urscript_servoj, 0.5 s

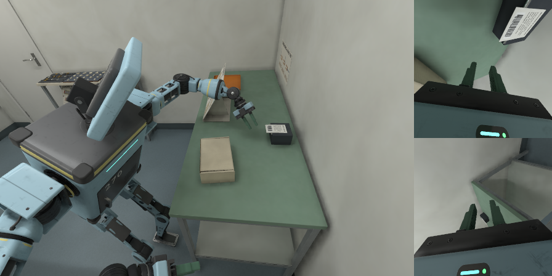R joints 89 72 -73 129 -129 30 -46, 514 -201 158, 65 58 -49, -51 -14 -85, 30. L joints 104 88 -86 87 -61 45 -98, 536 551 133, 62 -33 -71, 78 22 58, 30. Torso joints 402. Base. Camera 673 -339 802, -33 69 -64, 93 37 -8
servoj([1.5558, 1.2592, -1.2820, 2.2553, -2.2549, 0.5207, -0.8092]) # right
rq_move(185) # right
servoj([1.8232, 1.5412, -1.4952, 1.5240, -1.0699, 0.7813, -1.7181]) # left
rq_move(185) # left
set_torso([0.402])
set_base([0.000, 0.000, 0.0000])

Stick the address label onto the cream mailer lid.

servoj([1.5554, 1.2609, -1.2819, 2.2563, -2.2550, 0.5192, -0.8092]) # right
servoj([1.6618, 1.4129, -1.4743, 1.1848, -0.6593, 0.7050, -2.2776]) # left
set_base([0.000, 0.000, -0.0004])
